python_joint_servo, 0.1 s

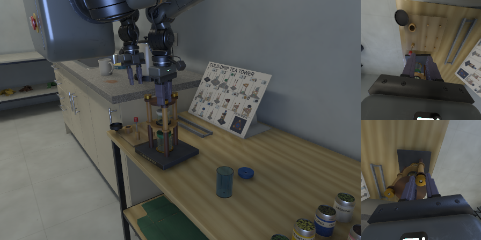R joints 103 15 -112 136 -68 -5 95, 263 -66 1008, 0 0 -100, -93 -37 0, 27. L joints 108 64 -124 141 -63 -5 67, 294 236 1006, -1 -17 -98, 100 -9 0, 28. Torso joints 499. Base. Camera -192 -880 1312, 50 78 -38, 84 -55 -2
right.servo_j([1.793, 0.263, -1.963, 2.371, -1.186, -0.082, 1.666])
right.gripper.move(0.027)
left.servo_j([1.883, 1.122, -2.170, 2.457, -1.100, -0.089, 1.164])
left.gripper.move(0.028)
torso.move(0.499)
base.move(0.000, 0.000, 0.000)

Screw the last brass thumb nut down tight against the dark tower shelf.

right.servo_j([1.776, 0.274, -1.944, 2.371, -1.209, -0.084, 2.141])
right.gripper.move(0.023)
left.servo_j([1.883, 1.120, -2.170, 2.456, -1.099, -0.089, 1.165])
